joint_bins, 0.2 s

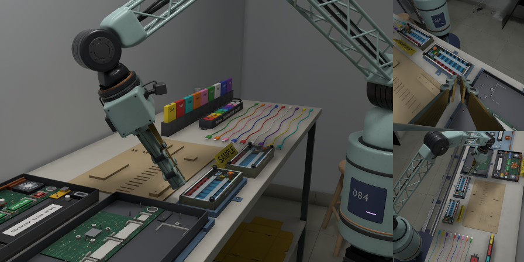R joints 10 51 72 5 86 -156, 811 -104 901, -47 17 -87, 54 83 -13, 10. Torso joints 15. Base. Camera 1403 696 1299, -61 -74 -28, -78 63 2

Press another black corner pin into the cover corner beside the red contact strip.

133 129 130 140 127 110 0 128 128 128 128
